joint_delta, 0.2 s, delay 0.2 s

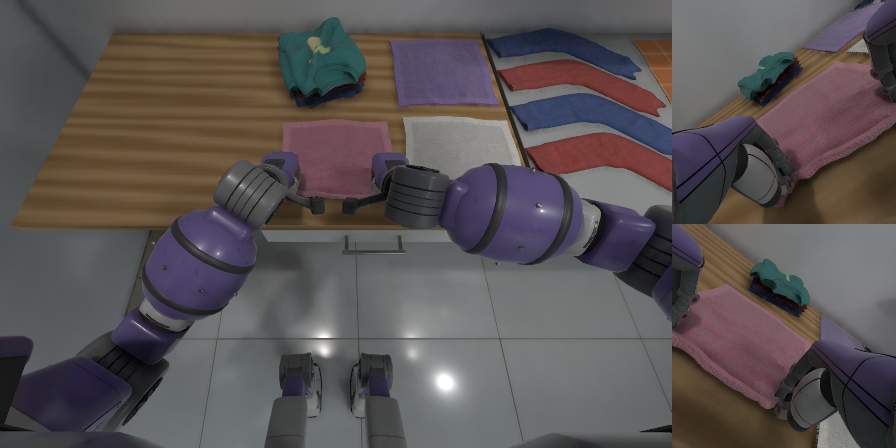R joints 69 41 -79 122 8 -82 81, 444 -85 777, 7 0 -100, 100 -1 7, 1, tips 15 42 122, 20 57 125, 4 57 125, -13 53 122. L joints 32 19 -32 122 -5 -81 37, 447 89 776, 8 -1 -100, -100 2 -8, 0, tips 16 -43 122, 21 -59 125, 4 -57 125, -13 -54 121. Torso joints 407. Base. Head 0 66. Camera 153 0 1263, 41 0 -91, 0 -100 0

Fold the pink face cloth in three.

R515500513505539487486499t504525488i500482493m501492496r500500500 L527501501504529460496500t502476488i499517494m500508497r500500500 T499
